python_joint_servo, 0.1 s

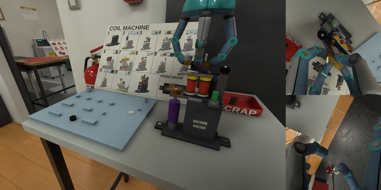R joints 112 71 -91 112 -64 85 -10, 403 -240 244, 0 -1 -100, -34 -94 1, 30, tips 0 -21 111, 94 0 111, 0 22 111, -93 0 111. L joints 94 29 -70 87 -85 94 -106, 455 31 173, 3 0 -100, -100 4 -3, 9, tips 0 11 122, 26 0 122, 0 -12 122, -29 0 122. Torso joints 467. Base. Head 22 24. Camera 162 35 215, 85 34 -41, 37 -93 0
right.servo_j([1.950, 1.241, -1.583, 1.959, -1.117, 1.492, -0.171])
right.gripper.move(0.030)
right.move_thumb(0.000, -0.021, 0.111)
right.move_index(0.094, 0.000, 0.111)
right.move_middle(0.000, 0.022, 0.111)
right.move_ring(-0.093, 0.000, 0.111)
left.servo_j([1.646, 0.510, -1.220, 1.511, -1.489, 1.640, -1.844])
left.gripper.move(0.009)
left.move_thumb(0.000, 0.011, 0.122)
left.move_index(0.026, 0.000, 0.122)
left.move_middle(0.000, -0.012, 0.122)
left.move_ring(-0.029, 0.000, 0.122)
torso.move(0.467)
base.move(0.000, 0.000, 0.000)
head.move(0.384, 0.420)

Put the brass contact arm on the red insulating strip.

right.move_thumb(0.000, -0.022, 0.111)
right.move_index(0.097, 0.000, 0.108)
right.move_ring(-0.097, 0.000, 0.108)
left.servo_j([1.645, 0.508, -1.221, 1.509, -1.489, 1.640, -1.844])
left.gripper.move(0.013)
left.move_thumb(0.000, 0.013, 0.123)
left.move_index(0.028, 0.000, 0.122)
left.move_middle(0.000, -0.015, 0.122)
left.move_ring(-0.031, 0.000, 0.123)
